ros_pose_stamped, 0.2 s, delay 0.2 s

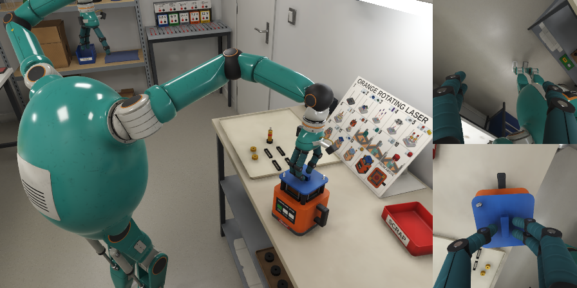R 247 -647 184, -5 2 -100, -94 32 5, 24, tips 0 -21 145, 12 21 146, -12 20 146. L 300 300 391, 0 0 -100, 0 -100 0, 126, tips 0 75 145, 12 -74 147, -12 -74 147. Base. Camera -486 -869 772, 67 49 -55, 57 -82 -3
right_pose: {position: {x: 0.2469, y: -0.6471, z: 0.1836}, orientation: {x: 0.581, y: -0.814, z: -0.021, w: 0.015}}
right_gripper: {position: 0.0240}
right_thumb: {thumb_x: 0.0000, thumb_y: -0.0210, thumb_z: 0.1454}
right_index: {index_x: 0.0115, index_y: 0.0206, index_z: 0.1461}
right_middle: {middle_x: -0.0115, middle_y: 0.0196, middle_z: 0.1463}
left_pose: {position: {x: 0.2999, y: 0.3001, z: 0.3907}, orientation: {x: 1.000, y: 0.000, z: -0.001, w: 0.000}}
left_gripper: {position: 0.1261}
left_thumb: {thumb_x: 0.0000, thumb_y: 0.0751, thumb_z: 0.1454}
left_index: {index_x: 0.0115, index_y: -0.0741, index_z: 0.1465}
left_middle: {middle_x: -0.0115, middle_y: -0.0741, middle_z: 0.1465}
base: {forward: 0.0000, left: 0.0000, turn_left: 0.000}

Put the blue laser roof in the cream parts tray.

right_pose: {position: {x: 0.2470, y: -0.6471, z: 0.1838}, orientation: {x: 0.581, y: -0.814, z: -0.020, w: 0.015}}
right_gripper: {position: 0.0145}
right_thumb: {thumb_x: 0.0000, thumb_y: -0.0160, thumb_z: 0.1454}
right_index: {index_x: 0.0115, index_y: 0.0166, index_z: 0.1461}
right_middle: {middle_x: -0.0115, middle_y: 0.0156, middle_z: 0.1463}
left_pose: {position: {x: 0.2999, y: 0.3003, z: 0.3907}, orientation: {x: 1.000, y: 0.000, z: -0.001, w: 0.001}}
base: {forward: -0.0001, left: 0.0000, turn_left: 0.000}
